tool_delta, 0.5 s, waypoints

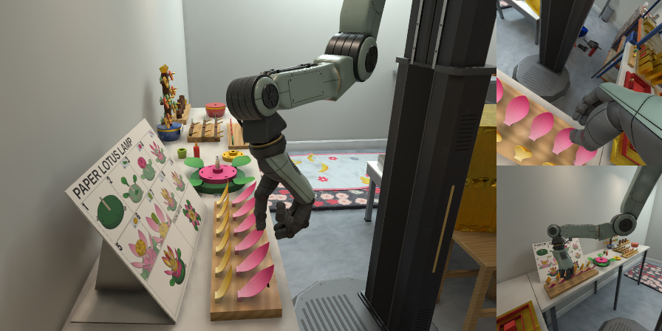R 44 389 628, -34 94 -1, 94 34 4, 19, tips 19 37 149, 31 75 150, 8 75 150, -13 49 80. Base. Camera 517, 0 38 92, 100 0 0

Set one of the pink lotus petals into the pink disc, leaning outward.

R494503510500499497500t500500500i500500500m500500500r500500500 B500500500
